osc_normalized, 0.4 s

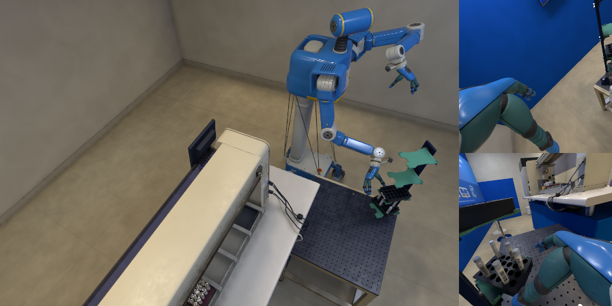R 538 -403 184, 64 -42 -64, -55 -83 0, 96, tips 15 -12 123, 24 106 124, 6 106 125. L 442 10 616, 0 0 -100, -100 0 0, 96, tips 15 12 123, 21 -106 124, 4 -106 125. Base. Camera 423 -1599 1693, -42 50 -76, 83 55 -9

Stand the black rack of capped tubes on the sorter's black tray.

[0.120, -0.089, -0.118, 0.000, 0.000, 0.000, -1.00, 0.000, 0.000, 0.000, 0.000, 0.000, 0.000, 0.000, 0.000, 0.000, 0.000, 0.000, 0.000, 0.000, 0.000, 0.000, -1.00, 0.000, 0.000, 0.000, 0.000, 0.000, 0.000, 0.000, 0.000, 0.000, 0.000, 0.000, 0.000]
